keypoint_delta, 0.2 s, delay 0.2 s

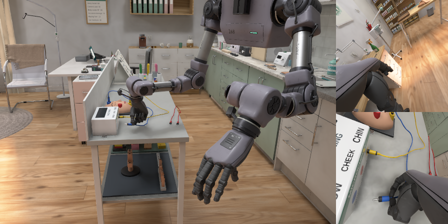R -171 525 1291, -18 89 -42, 34 46 82, 0, tips 14 39 108, 21 52 110, 5 45 62, -12 43 55, -28 40 51. L 122 375 555, 0 100 0, 84 0 55, 96, tips 15 12 123, 26 -105 124, 5 -106 125, -16 -106 122, -40 -102 103. Base. Camera 559, 0 33 94, 100 -1 0

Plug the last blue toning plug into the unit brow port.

R496501500498498497501502504t502505498i499495497m500499501r500499501l500500501 L500500500 B500500500
